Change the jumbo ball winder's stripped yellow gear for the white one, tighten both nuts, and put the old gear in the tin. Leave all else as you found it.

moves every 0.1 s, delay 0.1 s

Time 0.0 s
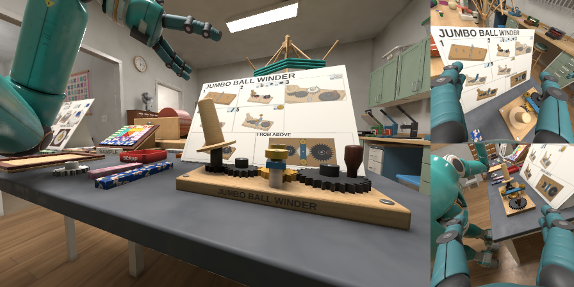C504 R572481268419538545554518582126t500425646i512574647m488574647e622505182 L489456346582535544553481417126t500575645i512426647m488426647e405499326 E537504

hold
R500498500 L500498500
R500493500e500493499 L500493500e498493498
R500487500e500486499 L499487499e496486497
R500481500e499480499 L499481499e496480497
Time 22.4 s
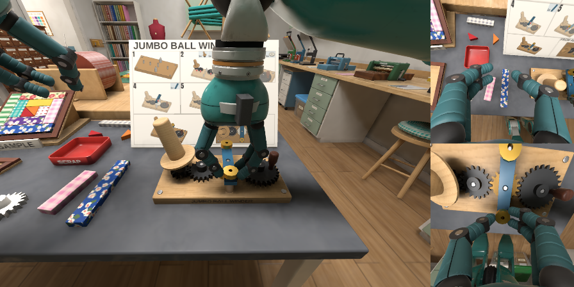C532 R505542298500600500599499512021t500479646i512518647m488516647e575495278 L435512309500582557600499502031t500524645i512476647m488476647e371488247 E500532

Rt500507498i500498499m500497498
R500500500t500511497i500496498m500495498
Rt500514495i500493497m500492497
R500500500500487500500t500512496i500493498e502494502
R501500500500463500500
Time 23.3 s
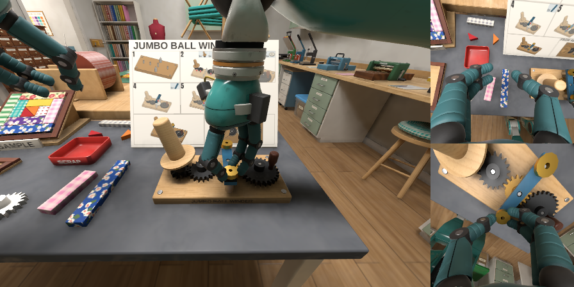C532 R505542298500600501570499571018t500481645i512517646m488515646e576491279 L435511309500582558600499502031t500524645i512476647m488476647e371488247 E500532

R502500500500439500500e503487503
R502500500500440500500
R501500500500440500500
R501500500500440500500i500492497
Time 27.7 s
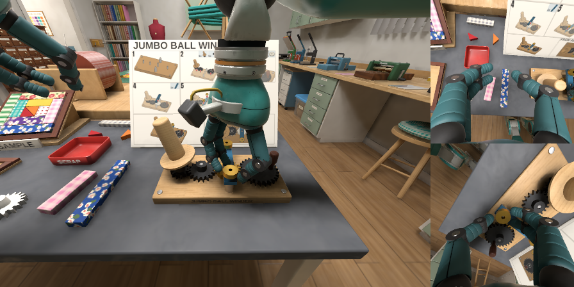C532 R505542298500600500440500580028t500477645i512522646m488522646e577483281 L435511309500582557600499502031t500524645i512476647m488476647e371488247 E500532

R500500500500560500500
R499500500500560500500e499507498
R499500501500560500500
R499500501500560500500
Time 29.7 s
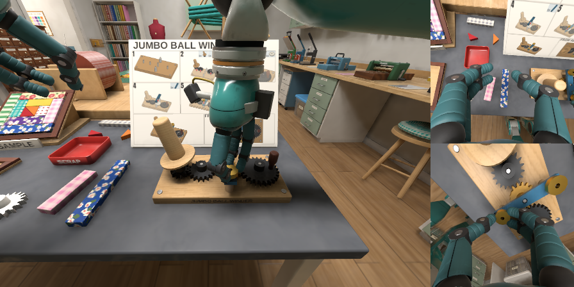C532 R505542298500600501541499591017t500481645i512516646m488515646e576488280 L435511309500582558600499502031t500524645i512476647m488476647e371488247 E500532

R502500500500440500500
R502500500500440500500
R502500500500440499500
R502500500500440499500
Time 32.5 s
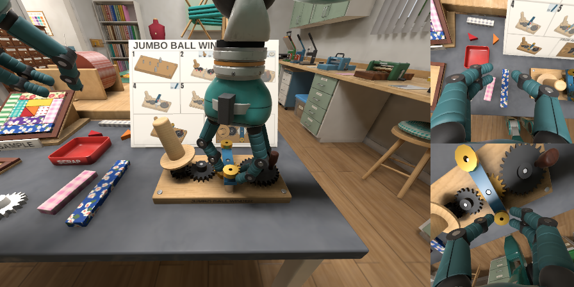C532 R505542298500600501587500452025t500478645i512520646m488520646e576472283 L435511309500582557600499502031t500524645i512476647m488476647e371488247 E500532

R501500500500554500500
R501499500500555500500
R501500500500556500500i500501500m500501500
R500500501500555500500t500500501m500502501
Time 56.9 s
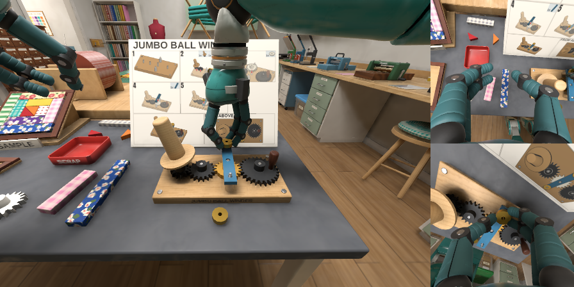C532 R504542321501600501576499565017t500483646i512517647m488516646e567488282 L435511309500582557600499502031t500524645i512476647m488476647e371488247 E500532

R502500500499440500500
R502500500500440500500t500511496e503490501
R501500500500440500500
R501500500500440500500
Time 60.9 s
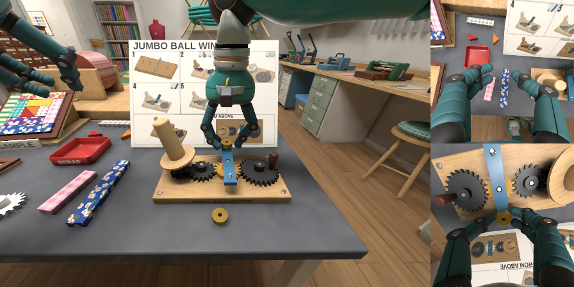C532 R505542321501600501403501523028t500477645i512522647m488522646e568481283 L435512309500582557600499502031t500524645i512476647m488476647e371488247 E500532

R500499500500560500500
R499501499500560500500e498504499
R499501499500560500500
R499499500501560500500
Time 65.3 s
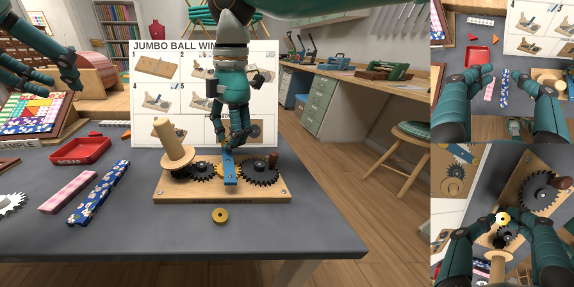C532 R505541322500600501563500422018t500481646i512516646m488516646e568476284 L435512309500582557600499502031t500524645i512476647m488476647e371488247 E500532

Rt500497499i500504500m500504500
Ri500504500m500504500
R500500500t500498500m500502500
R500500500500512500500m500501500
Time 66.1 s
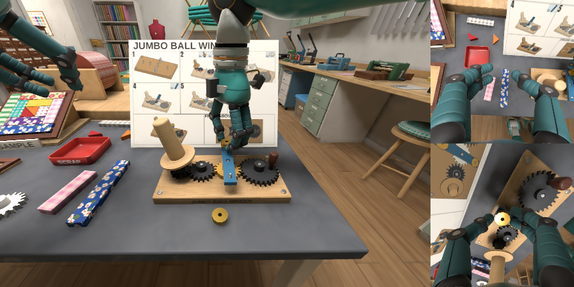C532 R505541322501600501545501411028t500477646i512521647m488521646e568476284 L435512309500582558600499502031t500524645i512476647m488476647e371488247 E500532

R500501500500555500500
R500500500500555500500
R500500499500555500500
R501500500500555500500e501502500
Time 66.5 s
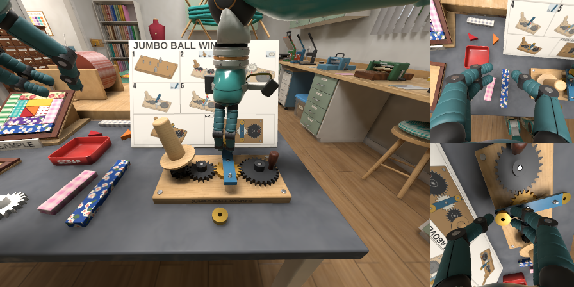C532 R505541322501600501466501406028t500477645i512522647m488522646e568477284 L435511309500582557600499502031t500524645i512476647m488476647e371488247 E500532

R501500500501556500500
R500500500501555500500
R500500499500555501500
R500500499500555501500
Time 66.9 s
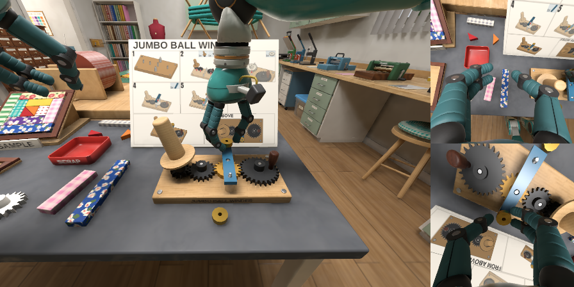C532 R505541322501600501408501460028t500477645i512522647m488522646e569479284 L435511309500582558600499502031t500524645i512476647m488476647e371488247 E500532

R500500499500555500500e500502499
R499501499500555500500
R499500500500555500500
R500501500500555500500
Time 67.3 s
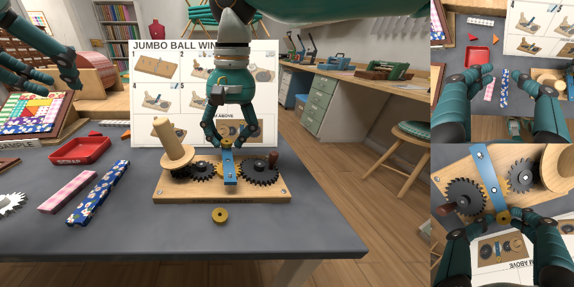C532 R505541321500600501408500539028t500477645i512522647m488522646e569480283 L435511309500582558600499502031t500524645i512476647m488476647e371488247 E500532

R500500500501555500500
R500500499500556500500t500505500i500495500m500496500e500504499
R500500500500555500500
R499500500500542500500t500505500i500495500m500496500
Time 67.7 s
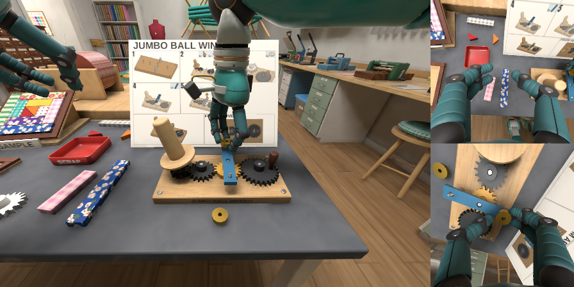C532 R505542321501600501466500594026t500478645i512521647m488521646e568483283 L435511309500582557600499502031t500524645i512476647m488476647e371488247 E500532

R499500500500521500500t500505500i500499500m500496500
R500500500t500500499i500501500m500496500
Rt500502499i500497499m500499500
Rt500506498i500494498m500497499
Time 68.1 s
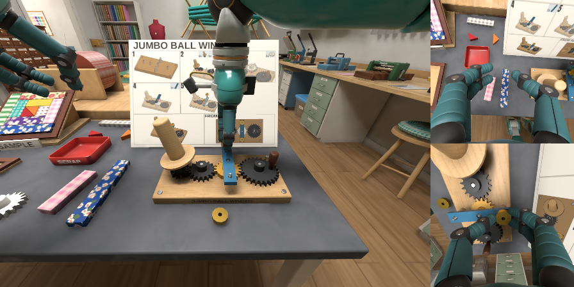C532 R505541321501600500504499600019t500481646i512518647m488517647e568484282 L435511309500582558600499502031t500524645i512476647m488476647e371488247 E500532

R501500500500487500500t500509497i500493498m500496498
R501500500500463500500
R502500500500446500500i500493498
R502500501500441500500m500495499e502491502
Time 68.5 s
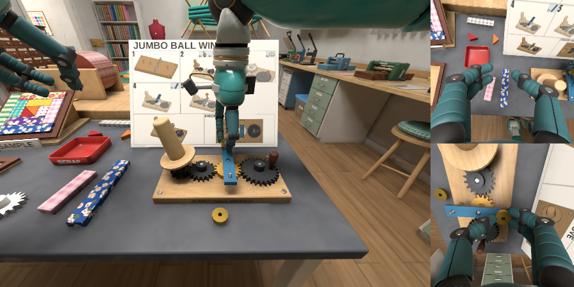C532 R505542321501600501479499598017t500483645i512517646m488517646e568484283 L435511309500582558600499502031t500524645i512476647m488476647e371488247 E500532

R501500501500439500500t500508497i500492497m500494498
R501500501500439500500t500509497i500491497m500493498
R501500501500439499500t500510497i500490497
R501500501500440499500
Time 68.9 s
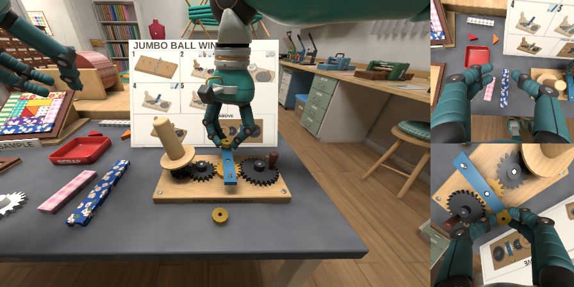C532 R505542321500600501411500546017t500483645i512517646m488517646e569481283 L435511309500582558600499502031t500524645i512476647m488476647e371488247 E500532

R501500501499439499500
R500500501499439500500e499493502
R500500501499439500500
R500500501500439500500
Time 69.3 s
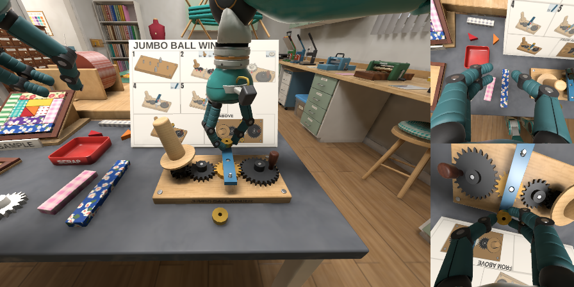C532 R505541322500600501409501459016t500484645i512517647m488517646e569479284 L435511309500582557600499502031t500524645i512476647m488476647e371488247 E500532

R500500501500439500500
R500500500500439499500
R500501500500440499500e498494501
R499501500500440500500
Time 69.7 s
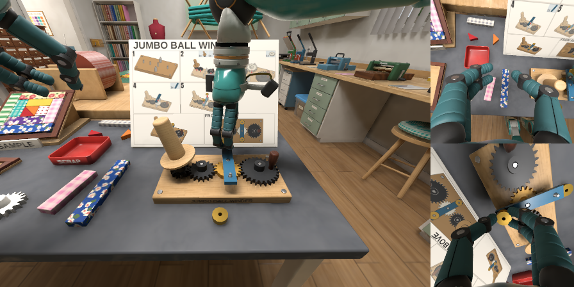C532 R505541322500600501475501403016t500484645i512517647m488517646e568477284 L435511309500582558600499502031t500524645i512476647m488476647e371488247 E500532

R500500500500439500500
R500500499500439500500
R500500499500453500500
R500498500500477500500
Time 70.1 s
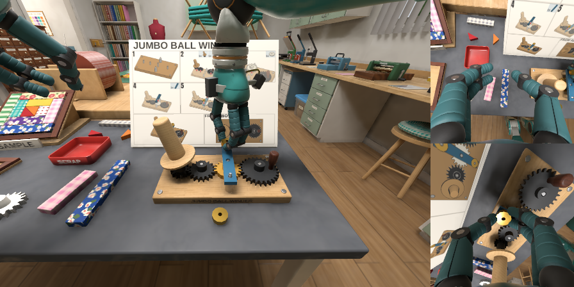C532 R504541322500600501560501420016t500483645i512516646m488517646e568476284 L435511309500582557600499502031t500524645i512476647m488476647e371488247 E500532

R501496500
R501492500
R500493500500500500500
R499496500t500506497i500494498m500495498
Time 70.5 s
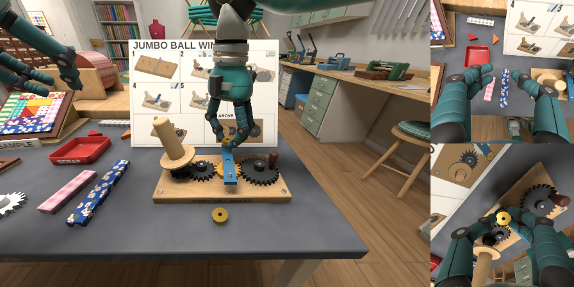C532 R505540322500600501575500434016t500483645i512517647m488517646e568475284 L435511309500582557600499502031t500524645i512476647m488476647e371488247 E500532

hold
hold
hold
R501495497500508500500
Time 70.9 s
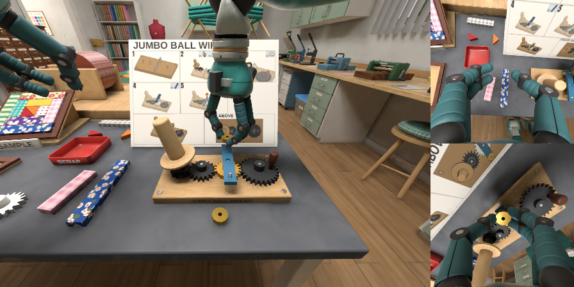C532 R504539322500600501575500434017t500482645i512517647m488516646e568474284 L435511309500582558600499502031t500524645i512476647m488476647e371488247 E500532

R503491493501518500500e508493499
R506490485503530502500e518493497
R509492476504539504500e526497495
R512496470504545505500e531503492
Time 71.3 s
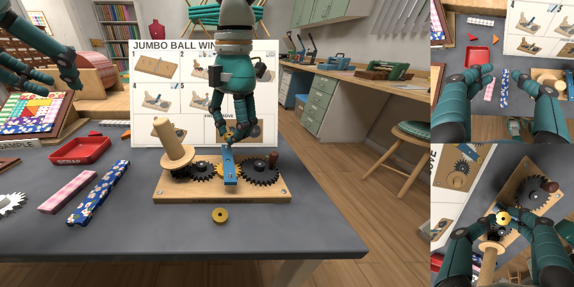C532 R506536319500600503557503418017t500482645i512517647m488516646e572472284 L435511309500582558600499502031t500524645i512476647m488476647e371488247 E500532

R513500467504549506500t500509497i500493498m500494498e530511490
R512503467502552506500t500510496i500492497
R512506466499553506500
R512510467497554506500
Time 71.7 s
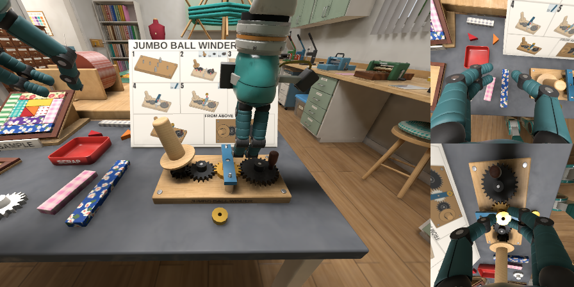C532 R511536305496599511489511401017t500483645i512517647m488516646e584476280 L435511309500582558600499502031t500524645i512476647m488476647e371488247 E500532

R513515468495556505500t500510497m500493498
R511521471493557503500
R509526475492556500500
R505527482492549499500
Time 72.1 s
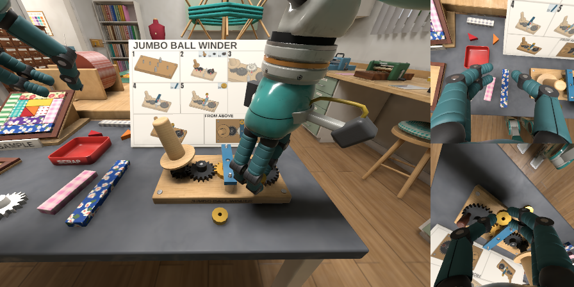C532 R516542292497600508420503441016t500483645i512516646m488516646e591484275 L435511309500582558600499502031t500524645i512476647m488476647e371488247 E500532

R503525490494541499500
R501520496497528499500
R501515499499514500500
R500510500t500507497i500493498m500495498
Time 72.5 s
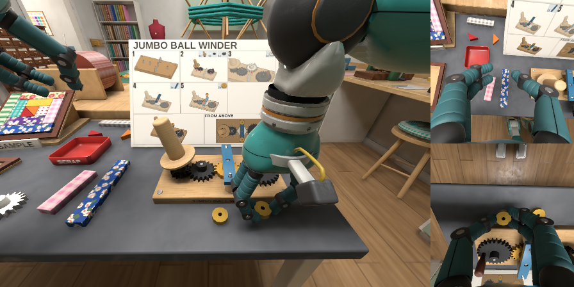C532 R518553286501600501400501496016t500483645i512517646m488516646e590494272 L435511309500582557600499502031t500524645i512476647m488476647e371488247 E500532

R500507500500501500500t500506498i500495498m500496498
R500503500t500503499i500498499m500498499
Rt500500499i500501500m500501500
Rt500498500i500501500m500502500
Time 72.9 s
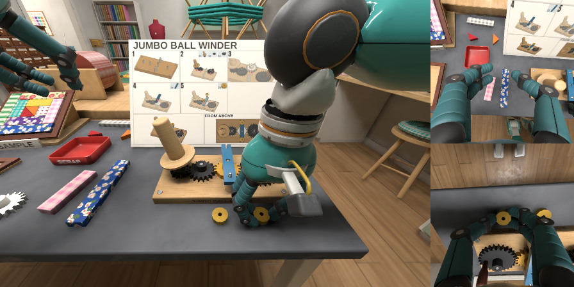C532 R518556286501600501400501501017t500483645i512517647m488517646e590496272 L435511309500582558600499502031t500524645i512476647m488476647e371488247 E500532

Rt500497500i500503500m500503500
Rt500496500i500504500m500504500
Rt500495500i500505500m500505500
hold
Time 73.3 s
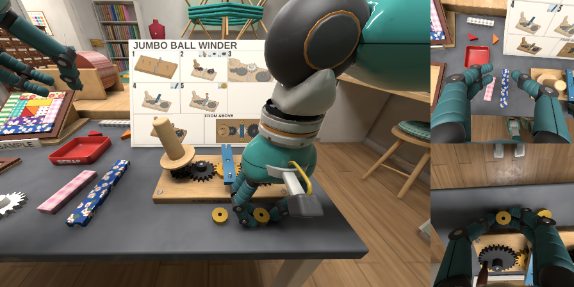C532 R518556286501600501400501501024t500479645i512520647m488520646e590496272 L435511309500582558600499502031t500524645i512476647m488476647e371488247 E500532

hold
hold
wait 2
R500496500
R500492499
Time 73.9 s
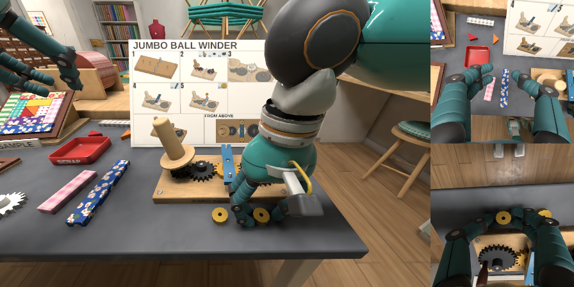C532 R518556286501600501400501500031t500476645i512524647m488524646e590496272 L435511309500582557600499502031t500524645i512476647m488476647e371488247 E500532

R499488496
R498485493
R493478495
R487472502
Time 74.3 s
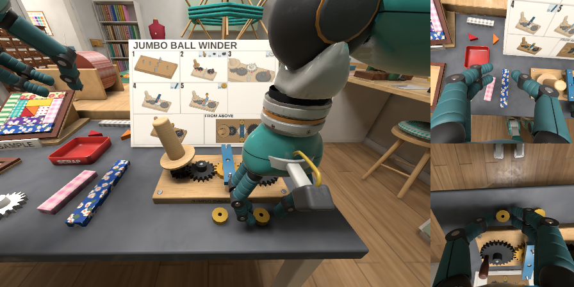C532 R517551284500600501400500500031t500476645i512524647m488524646e590494272 L435511309500582557600499502031t500524645i512476647m488476647e371488247 E500532

R482471517
R479475531
R480482540
R483490542
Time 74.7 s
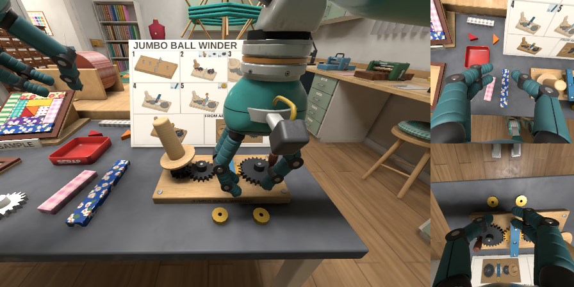C532 R510539291500600501400500500031t500476645i512524647m488524646e583488278 L435511309500582558600499502031t500524645i512476647m488476647e371488247 E500532

R489498536
R494503528501500500500
R497505520
R499505513
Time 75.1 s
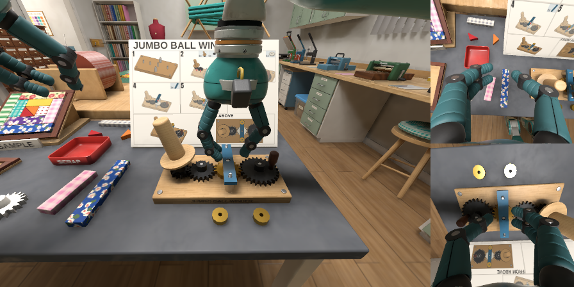C532 R505537306500600500400500501031t500476645i512524647m488524646e574485281 L435511309500582557600499502031t500524645i512476647m488476647e371488247 E500532

R500503506
R500501502
hold
hold
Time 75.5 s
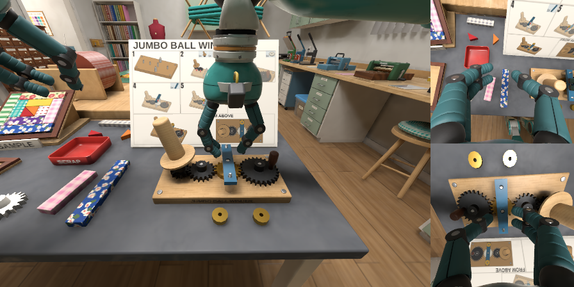C532 R505538310500600501400500501031t500476645i512524647m488524646e573485281 L435511309500582558600499502031t500524645i512476647m488476647e371488247 E500532

R499506500
R499512500
R499515500
R500513500t500504500i500495500m500497500
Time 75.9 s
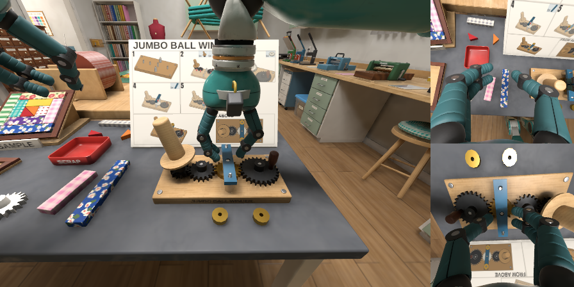C532 R505542310500600501400500501031t500476645i512524647m488524646e573486281 L435511309500582557600499502031t500524645i512476647m488476647e371488247 E500532

R500510500t500505500m500496500
R500507500i500495500
Rt500505500i500495500m500496500
Rt500505500i500495500m500496500
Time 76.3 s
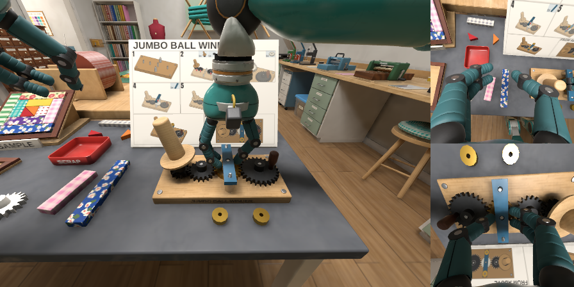C532 R505546310500600501400500501022t500480645i512519647m488520646e572488281 L435511309500582557600499502031t500524645i512476647m488476647e371488247 E500532

Rt500499500i500498500m500496501
Rt500499500i500500499m500496501
Rt500504499i500496499m500499500
Rt500511497i500493498m500497498
Rt500515495i500489497m500493497
R500498500t500514494i500489496m500491496
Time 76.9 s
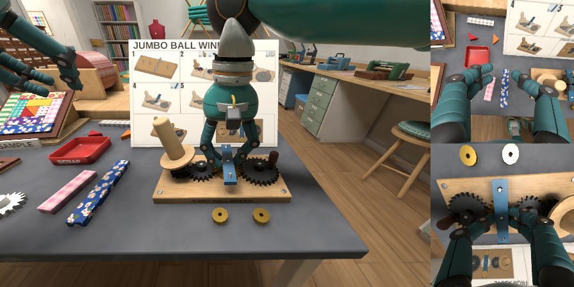C532 R505546310500600501400500501019t500482646i512517647m488517647e572489280 L435511309500582557600499502031t500524645i512476647m488476647e371488247 E500532

R500494500i500488496 L501499500
R499490500t500513495 L504496500
R500487500m500491497 L508493500
R505483500501500500500 L515491500499500500500
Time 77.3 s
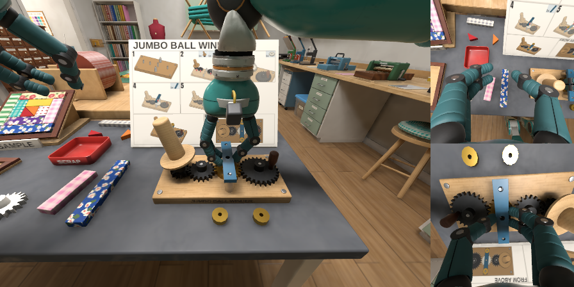C532 R505543310500600501400500501017t500483645i512517647m488517646e573488281 L436511309500582558600499502031t500524645i512476647m488476647e372488248 E500532

R511480499503500500500 L524492500497500500500e518492526
R522482498508500501500 L536494500495500500500e525481535
R531486497513500502500 L545495500492500500500e532472541
R533491496515501503500 L550498500489500500500e538469542
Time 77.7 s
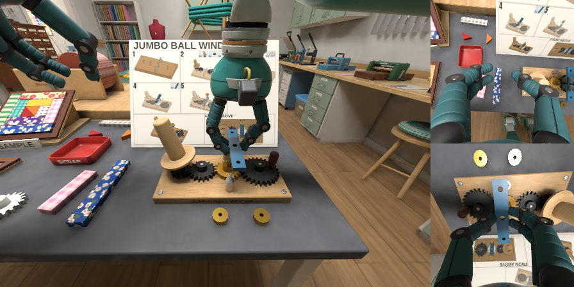C532 R509536310500600507400500500017t500483645i512517647m488517646e579484280 L446507309500584554600499502031t500524645i512476647m488476647e379484259 E500532

R530494496516501503500e542495483 L551501501487500500500e541468538
R528496497517500503500 L551504501485500500500e543469533
R527496496517500503500 L550507501484500499500e545475528
R529497496517500503500 L550511501484500499500e545482523
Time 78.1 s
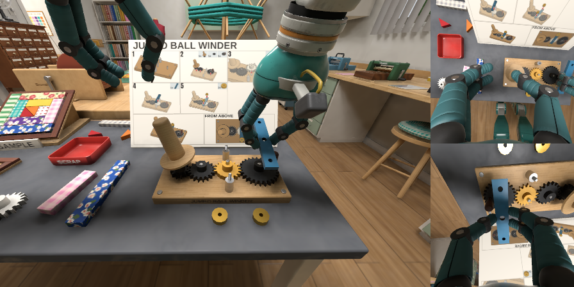C532 R522533309496595531400496501017t500483645i512517647m488517646e597482273 L468508309499593538600500502031t500524645i512476647m488476647e397470275 E500532

R531498496516500503500 L549516501484500500500e547494519
R530497497513500502500 L546520502486501500500e547505515
R526499497509500501500 L543527501486501499500
R519499498506500501500 L536533501488500499500
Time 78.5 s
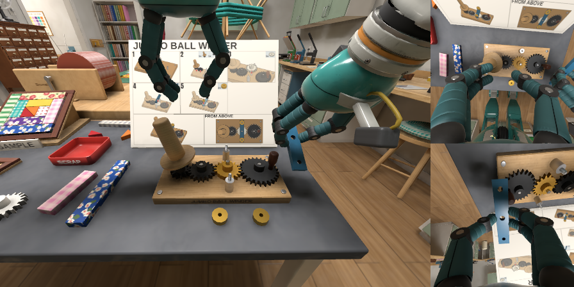C532 R535531307493585552400492499017t500483645i512517647m488517646e612481261 L489515309499599515600501502031t500524645i512476647m488476647e417467284 E500532

R513498499 L529536502492500499500
R507500499 L518534501495500499500
L510528500497500500500
R500500500 L504521500499500500500
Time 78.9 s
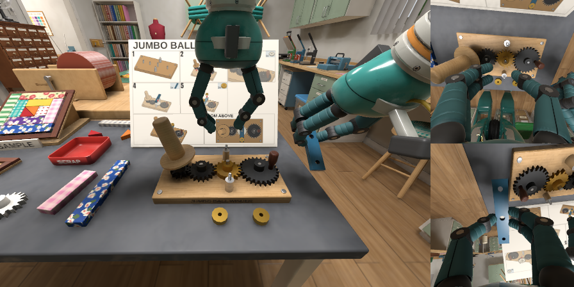C532 R542531307492582557400491498017t500483645i512517647m488517646e618480255 L502529309500600501600500502031t500524645i512476647m488476647e431475286 E500532

L502515500
L500508500
hold
hold
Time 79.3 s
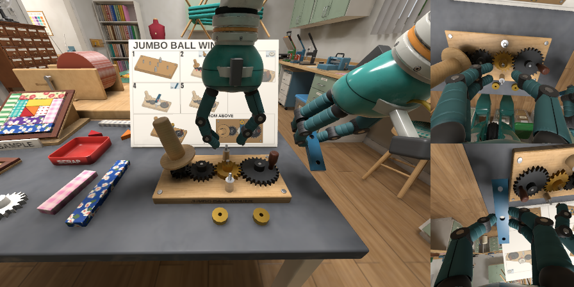C532 R542531307492582556400491498017t500483645i512517647m488517646e618480255 L503536309499600500600501502031t500524645i512476647m488476647e432478285 E500532

hold
L501507500
L502515499
L502522499499501500500
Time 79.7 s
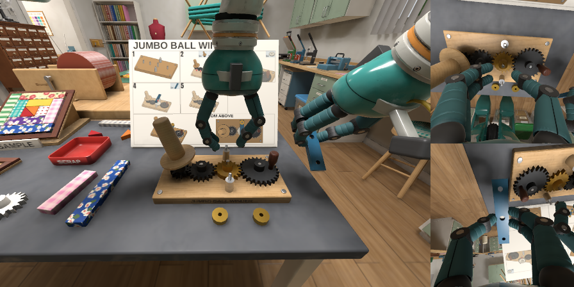C532 R542531307492582556400491498017t500483645i512517647m488517646e618480255 L503538309500600500600500502031t500524645i512476647m488476647e432479285 E500532

L501524499
L500522499
L500517500t500496500i500504500m500504500
L500512500t500495500i500505500m500505500
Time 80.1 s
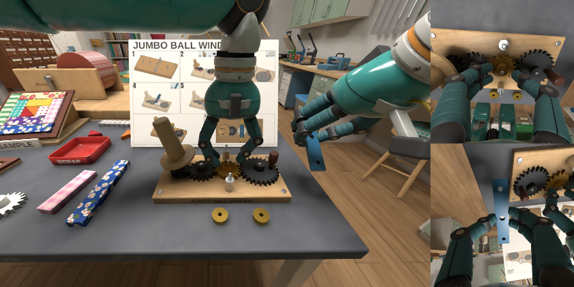C532 R542531307492582556400491498017t500483645i512517647m488517646e618480255 L504548308499600499600501501031t500524645i512476647m488476647e433484284 E500532

L501508500t500495500i500505500m500505500
L500504500t500495500i500505500m500505500
Lt500495500i500505500m500505500
Lt500495500i500505500m500505500
